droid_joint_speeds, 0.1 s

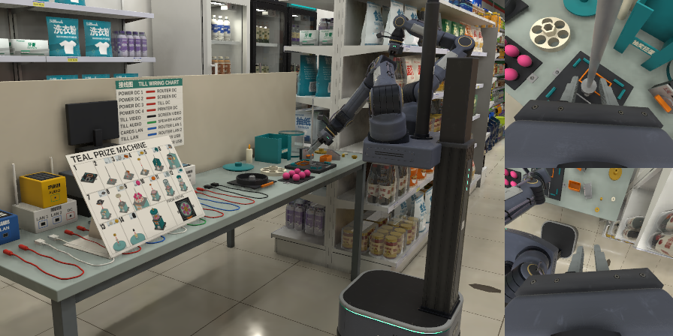R joints -50 -36 -35 99 -39 101 -13, 266 -397 482, 20 7 -98, 34 -94 0, 19. L joints -69 89 -39 85 -31 31 116, 509 -56 88, 59 38 -71, 54 -84 0, 40. Torso joints 583. Base. Camera -556 2006 518, 55 -81 -22, -83 -56 1

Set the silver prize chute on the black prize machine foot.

[0.00, 0.00, 0.00, 0.00, 0.00, 0.00, 0.00, 0.82, 0.24, 0.07, 0.14, -0.57, 0.35, 0.89, 0.02, 0.64, 0.000, 0.000, 0.000, 0.00]
